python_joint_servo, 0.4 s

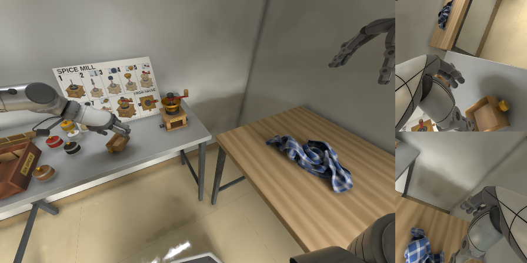R joints 84 120 -59 101 -69 76 -173, 442 -496 354, 0 0 -100, 100 0 0, 104, tips 9 -10 133, 25 112 135, 7 113 135, -11 113 131. L joints 89 79 -90 114 126 -38 -73, 612 236 88, 37 -8 -93, 19 98 -1, 71, tips 11 -7 134, 26 -95 136, 6 -95 136, -11 -44 71. Torso joints 585. Base. Camera 135 -15 490, 72 -13 -68, -18 -98 0
right.servo_j([1.459, 2.092, -1.036, 1.768, -1.210, 1.322, -3.013])
right.gripper.move(0.104)
right.move_thumb(0.009, -0.010, 0.133)
right.move_index(0.025, 0.112, 0.135)
right.move_middle(0.007, 0.113, 0.135)
right.move_ring(-0.011, 0.113, 0.131)
left.servo_j([1.559, 1.380, -1.576, 1.989, 2.203, -0.670, -1.271])
left.gripper.move(0.071)
left.move_thumb(0.011, -0.007, 0.134)
left.move_index(0.026, -0.095, 0.136)
left.move_middle(0.006, -0.095, 0.136)
left.move_ring(-0.011, -0.044, 0.071)
torso.move(0.585)
base.move(0.000, 0.000, 0.000)

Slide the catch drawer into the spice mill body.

right.servo_j([1.458, 2.093, -1.038, 1.770, -1.211, 1.319, -3.014])
left.servo_j([1.453, 1.389, -1.496, 1.907, 2.303, -0.771, -1.540])
left.move_thumb(0.012, -0.008, 0.134)
torso.move(0.587)
